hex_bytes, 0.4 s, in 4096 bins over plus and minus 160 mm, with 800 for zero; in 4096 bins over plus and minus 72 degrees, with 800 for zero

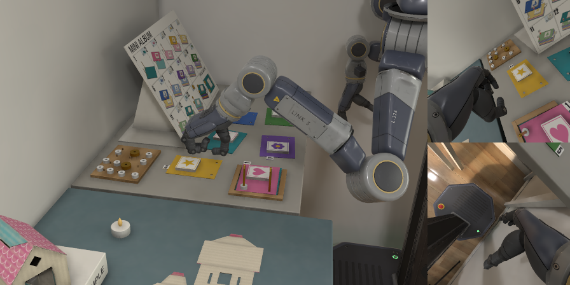R 463 640 1350, 62 76 -18, -76 64 9, 96, tips 15 -12 123, 21 106 124, 4 106 125, -13 107 122, -28 104 102. L -16 520 935, 3 100 9, 97 -1 -25, 11, tips 17 -28 106, 17 -66 108, 6 -43 74, -10 -41 65, -21 -39 59. Base. Camera 1401, 0 46 89, 100 0 0

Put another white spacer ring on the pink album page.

7FF8047FE8008008000008008008008008008008008008008008008008008008007CF52E7F382A7CC629E0F800800800800800800800800800800800800800800800800800800
